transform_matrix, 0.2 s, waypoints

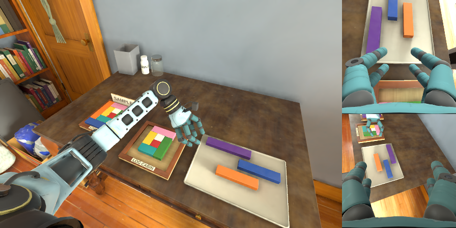R 535 -284 344, 32 73 -60, 94 -30 14, 112, tips 19 -66 131, 19 66 131, -19 66 131, -19 -66 131. L 527 128 100, -6 -69 -72, -100 -1 10, 41, tips 19 29 131, 19 -29 131, -19 -28 131, -19 28 131. Base. Camera 129 36 582, 66 32 -67, 44 -90 0
right matrix: 0.080 0.944 0.320 0.535 0.615 -0.300 0.729 -0.284 0.784 0.138 -0.605 0.344; gripper: 0.112; thumb: 0.019 -0.066 0.131; index: 0.019 0.066 0.131; middle: -0.019 0.066 0.131; ring: -0.019 -0.066 0.131
left matrix: 0.076 -0.995 -0.059 0.527 -0.725 -0.015 -0.689 0.128 0.685 0.095 -0.723 0.100; gripper: 0.041; thumb: 0.019 0.029 0.131; index: 0.019 -0.029 0.131; middle: -0.019 -0.028 0.131; ring: -0.019 0.028 0.131
base: 0.000 0.000 0.000

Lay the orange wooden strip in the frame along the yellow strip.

right matrix: 0.080 0.944 0.321 0.535 0.615 -0.300 0.729 -0.284 0.784 0.139 -0.605 0.344
left matrix: 0.070 -0.997 -0.042 0.510 -0.710 -0.020 -0.704 0.056 0.701 0.079 -0.709 0.101; index: 0.019 -0.030 0.131; middle: -0.019 -0.029 0.131; ring: -0.019 0.029 0.131
